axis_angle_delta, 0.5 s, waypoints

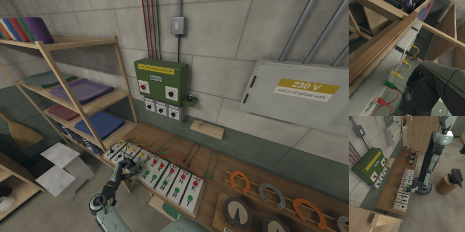R 480 -317 118, -42 -89 -18, 90 -43 0, 7, tips 22 37 129, 24 75 131, 8 52 89, -14 48 79. Base. Head -62 38. Camera 71 -76 839, 37 -70 -62, -88 -47 0

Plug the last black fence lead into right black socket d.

position: -4.0 -2.6 4.4; rotation: 0.92 -0.28 0.27 12.6; gripper: 0.7; thumb: -0.1 -0.1 0.0; index: 0.0 0.0 0.0; middle: 0.0 0.0 0.0; ring: 0.0 0.0 0.1
base: 0.0 0.0 0.0
